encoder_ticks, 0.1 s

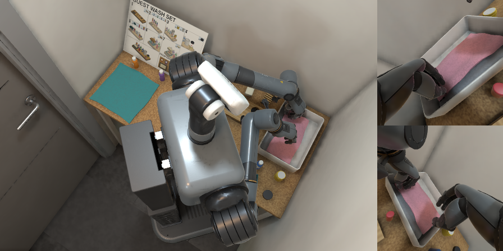R joints 14 2 -63 92 -24 -93 84, 440 72 172, 0 0 -100, 94 -33 0, 30, tips 17 23 124, 26 70 125, 6 70 125, -15 70 121. L joints 21 32 -37 77 55 -51 -32, 560 189 56, -6 8 -99, -60 79 10, 4, tips 17 -36 124, 24 -57 125, 6 -57 124, -14 -58 121. Torso joints 854. Base. Camera -50 -247 1408, 9 35 -93, 97 -26 0
2211,2065,1336,3096,1778,985,3000,30,17,23,124,26,70,125,6,70,125,-15,70,121,2284,2412,1631,2929,2674,1473,1689,4,17,-36,124,24,-57,125,6,-57,124,-14,-58,121,854,0,0,2048

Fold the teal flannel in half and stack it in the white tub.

2211,2065,1336,3096,1778,985,3000,30,17,23,124,25,70,125,6,70,125,-15,70,121,2270,2435,1648,2985,2684,1454,1699,4,17,-36,124,24,-57,125,6,-58,124,-14,-58,121,854,0,0,2048
